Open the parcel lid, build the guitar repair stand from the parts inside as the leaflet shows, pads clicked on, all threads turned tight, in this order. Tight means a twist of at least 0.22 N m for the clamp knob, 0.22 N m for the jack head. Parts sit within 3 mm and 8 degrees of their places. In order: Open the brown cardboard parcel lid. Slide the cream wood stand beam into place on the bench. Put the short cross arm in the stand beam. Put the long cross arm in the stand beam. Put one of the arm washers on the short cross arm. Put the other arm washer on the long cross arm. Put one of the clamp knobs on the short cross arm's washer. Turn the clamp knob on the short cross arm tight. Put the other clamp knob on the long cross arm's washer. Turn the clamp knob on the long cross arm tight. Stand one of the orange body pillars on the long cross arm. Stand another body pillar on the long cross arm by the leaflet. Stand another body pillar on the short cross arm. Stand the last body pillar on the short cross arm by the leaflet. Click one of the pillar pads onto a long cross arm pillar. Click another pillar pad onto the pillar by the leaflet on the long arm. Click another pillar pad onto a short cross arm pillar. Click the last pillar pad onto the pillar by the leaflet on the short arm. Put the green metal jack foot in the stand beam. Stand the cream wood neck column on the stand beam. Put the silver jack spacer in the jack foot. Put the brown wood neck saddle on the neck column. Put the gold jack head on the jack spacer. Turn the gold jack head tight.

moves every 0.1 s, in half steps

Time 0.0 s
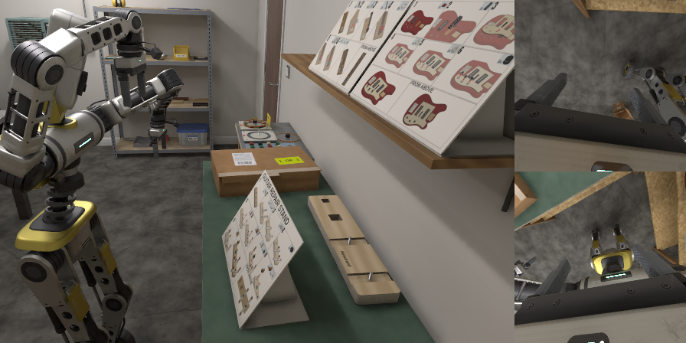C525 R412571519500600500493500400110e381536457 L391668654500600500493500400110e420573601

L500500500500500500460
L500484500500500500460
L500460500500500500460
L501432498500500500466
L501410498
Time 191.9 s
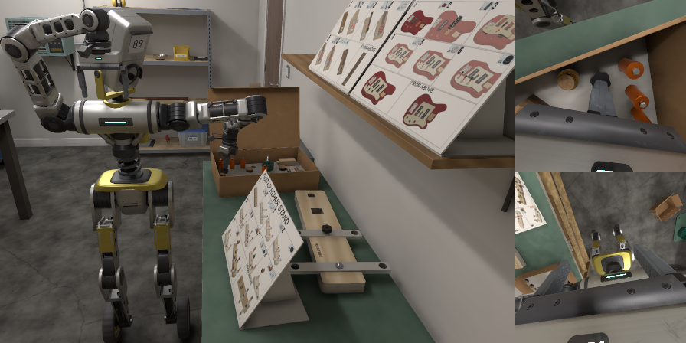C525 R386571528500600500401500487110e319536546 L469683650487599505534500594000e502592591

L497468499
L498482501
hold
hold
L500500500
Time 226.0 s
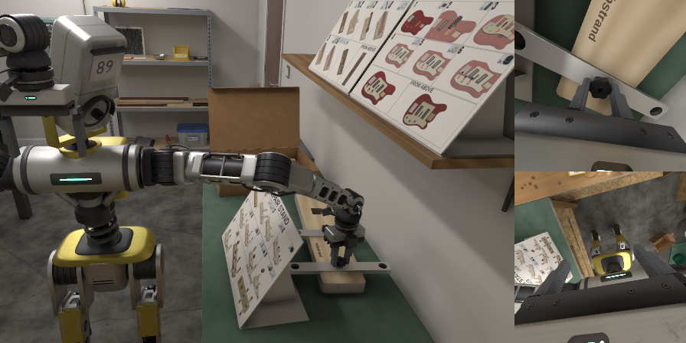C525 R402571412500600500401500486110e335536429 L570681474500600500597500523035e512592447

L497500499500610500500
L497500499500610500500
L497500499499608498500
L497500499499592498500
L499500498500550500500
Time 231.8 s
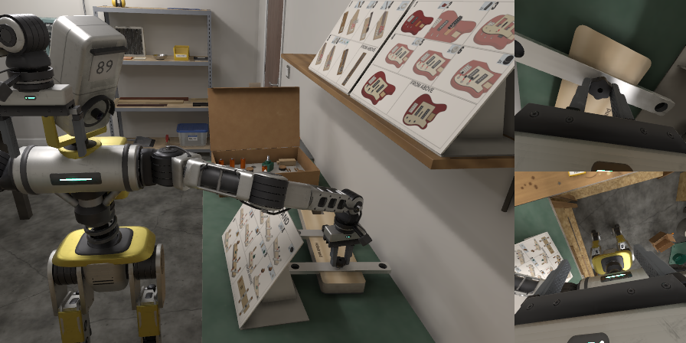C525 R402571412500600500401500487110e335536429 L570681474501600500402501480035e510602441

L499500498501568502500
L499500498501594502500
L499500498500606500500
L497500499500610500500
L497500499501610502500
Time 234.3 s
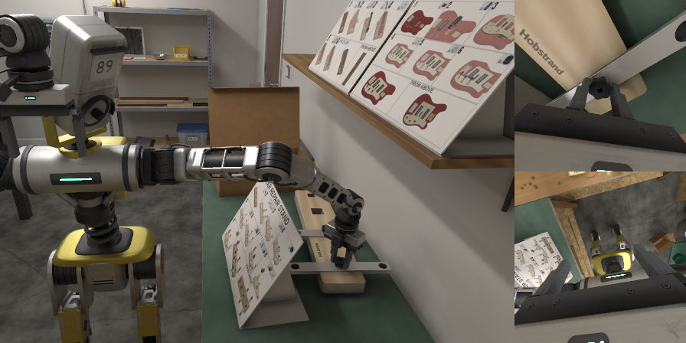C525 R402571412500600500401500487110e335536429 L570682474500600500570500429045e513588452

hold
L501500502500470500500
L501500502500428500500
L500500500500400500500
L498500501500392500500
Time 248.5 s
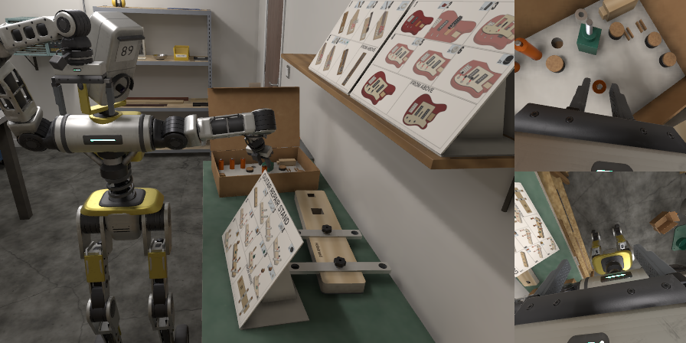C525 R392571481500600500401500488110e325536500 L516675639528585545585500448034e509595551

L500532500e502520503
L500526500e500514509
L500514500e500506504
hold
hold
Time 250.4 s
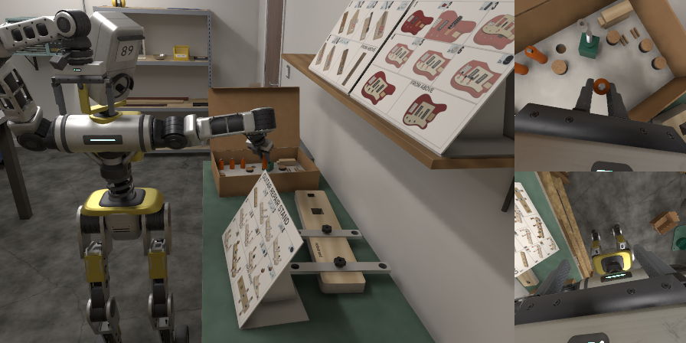C525 R392571481500600500401500488110e325536500 L516663639528585545585500447024e508590547

L498388501
L498388501
L503390498
L523402492500502500500
L543422483500504500500e493478479
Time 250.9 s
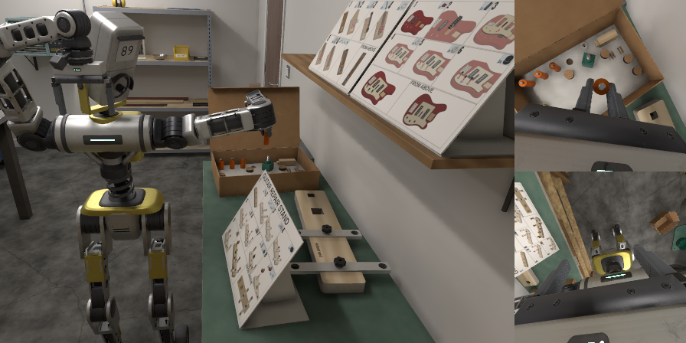C525 R392571481500600500401500488110e325536500 L518634638528585545585500447024e507585542

L567472472500506500500
L584522462500508500500
L592548460502510499500
L592552460502510499500
L589552459500508500500
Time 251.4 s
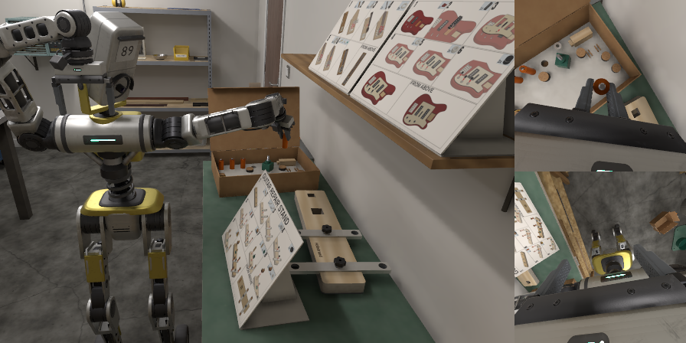C525 R392571481500600500401500488110e325536500 L540637629531585543581501441024e506582536

L589552459499508498500
L589554459499510498500
L589554459500510500500
L591552458500510500500
L590552461499508498500
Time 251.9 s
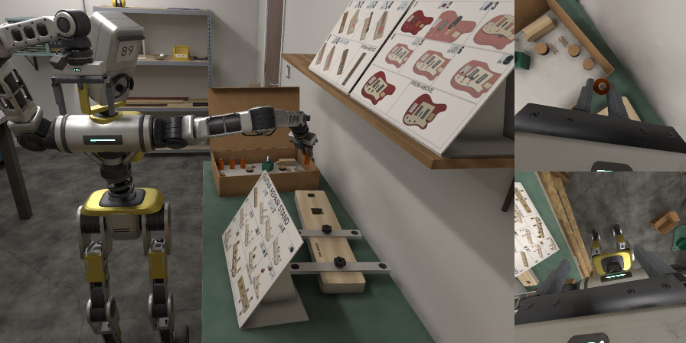C525 R392571481500600500401500488110e325536500 L564652619534585540576501435024e508588538

L588552460499508498500
L584550462500508500500
L569540468500508500500
L549528477
L525514488
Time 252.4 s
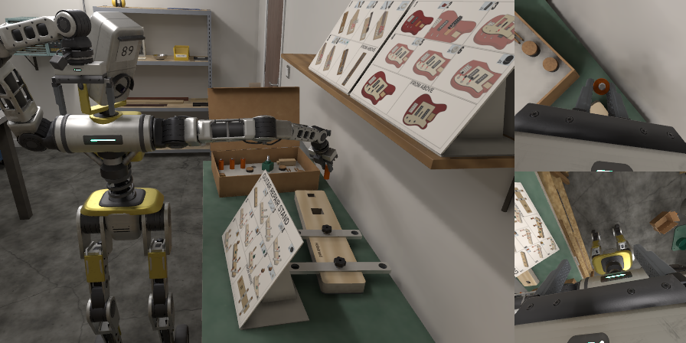C525 R392571481500600500401500488110e325536500 L585664610537585538572500430024e509599546

L508504498499502498500
L500500500
hold
hold
hold
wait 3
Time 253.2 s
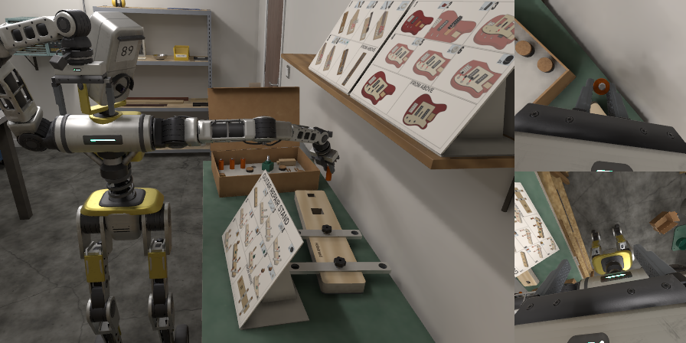C525 R392571481500600500401500488110e325536500 L586665610538585537571500430024e509599547

B503500500
B509500500
B519500500
L500498496 B529500501
L500498496 B538500501
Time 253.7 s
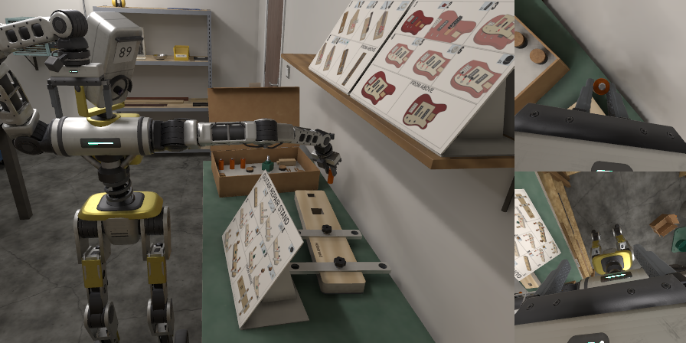C525 R393571472500600500401500488110e326536492 L587664601538585537571499430024e510599540

B546500501
B554500501
B559500501
B563500501
B566500501
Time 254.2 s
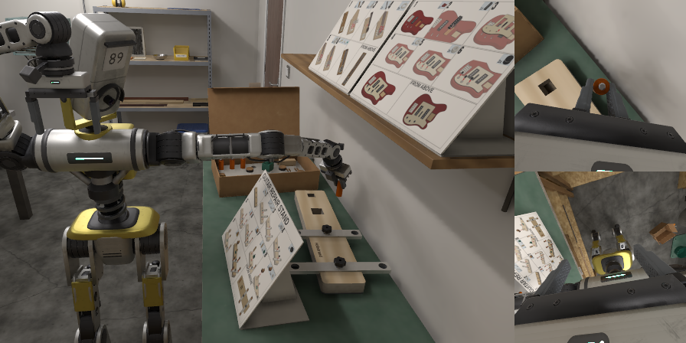C525 R397571441500600500401500488110e330536463 L590665570537585537571500430024e514599511

B568500502
B568500502
B567500501
B564500501
B560500501
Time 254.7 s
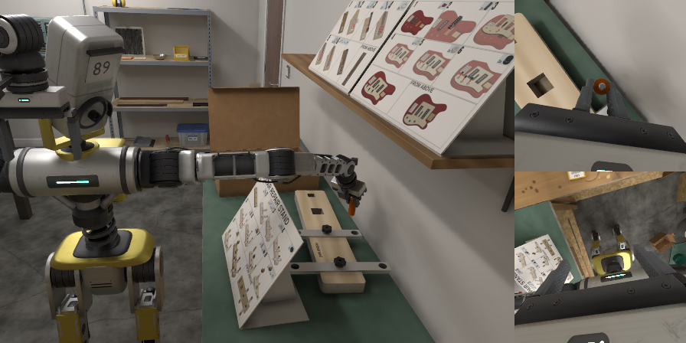C525 R402571405500600500401500487110e335536426 L594664535537585538572500430024e518599475

B554500501
B547500501
B539500501
B530500501
B521500500
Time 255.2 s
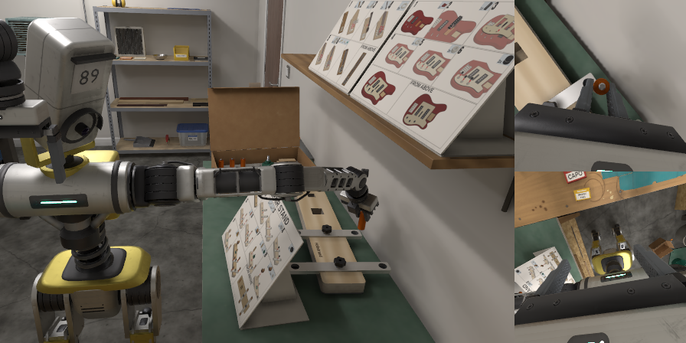C525 R405571383500600500401500487110e338536402 L597664514537585538572500431024e521599452

B511500500
hold
hold
hold
hold
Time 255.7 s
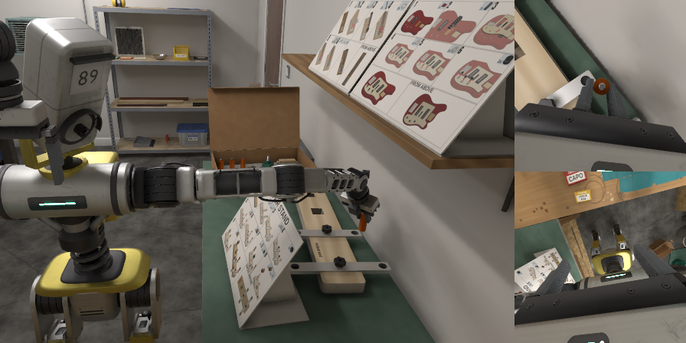C525 R405571382500600500401500487110e338536399 L597665513537585538572500431024e522599449

hold
L505496475500504500500
L509492450500510500500
L513488423500514500500
L516486407500516500500
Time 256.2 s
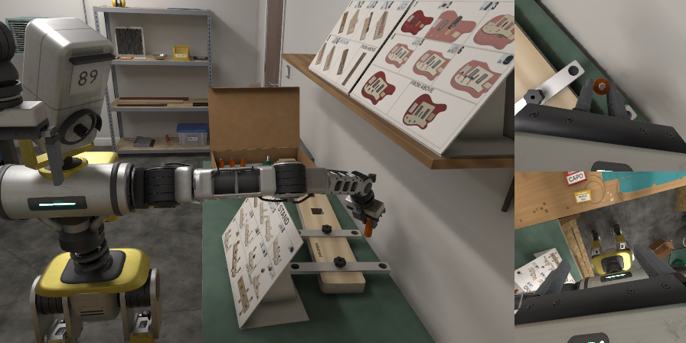C525 R405571382500600500401500487110e338536399 L600663500540585535566499425024e522596443

L519486401500516500500
L517490402500516500500
L516504407501518502500
L514522417500516500500e495496473
L509538450
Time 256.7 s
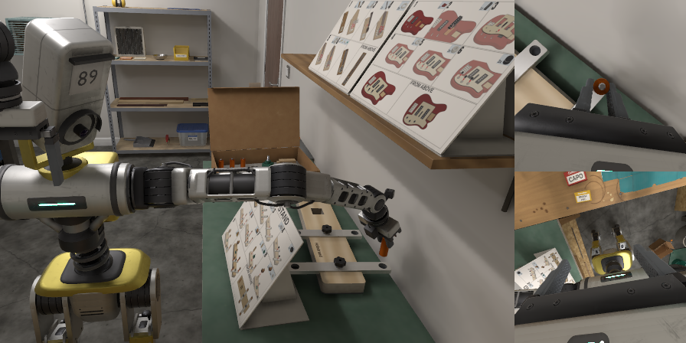C525 R405571382500600500401500487110e338536399 L604664476545585529555500416024e520592431

L503542480498502501500
L501526497
hold
L500500500
hold
hold
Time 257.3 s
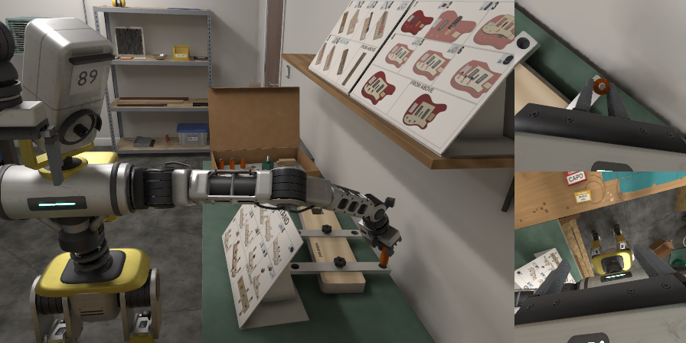C525 R405571382500600500401500487110e338536399 L605669475544585529554500416024e520595431

L500504500
L500508500
L500510500
L500510500
L500510500
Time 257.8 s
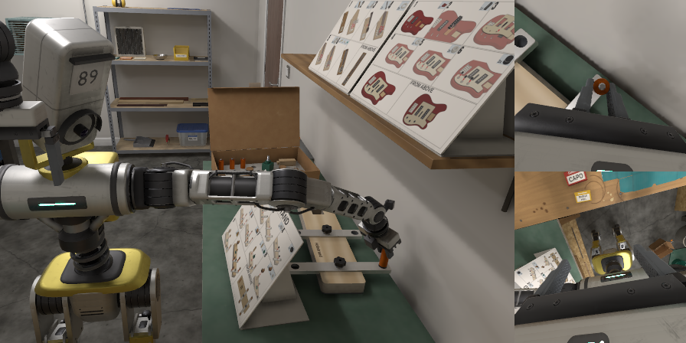C525 R405571382500600500401500487110e338536399 L605671475544585529554500416024e520596432

L498508501
L498504501
L498502501
L499502498
L501502497
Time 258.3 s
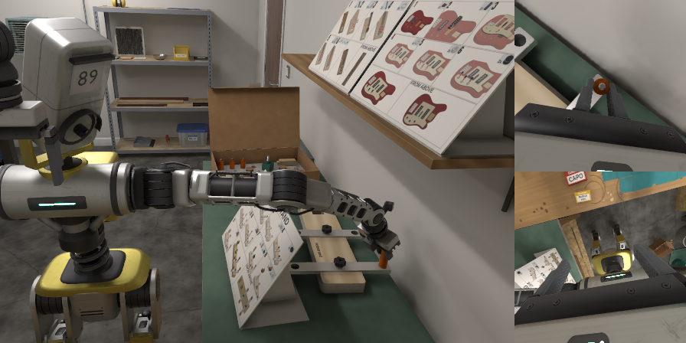C525 R405571382500600500401500487110e338536399 L605673476545585529554500416024e521596432

hold
L502502499
hold
L500504500
L498506501
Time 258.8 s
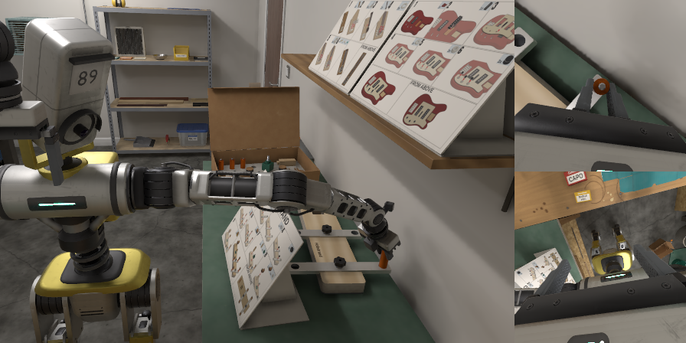C525 R405571382500600500401500487110e338536399 L605673476545585529554500416024e521597432

L497508499
L499510498
L499510498
hold
L499502498
L499502498
hold
L500500500500500500500
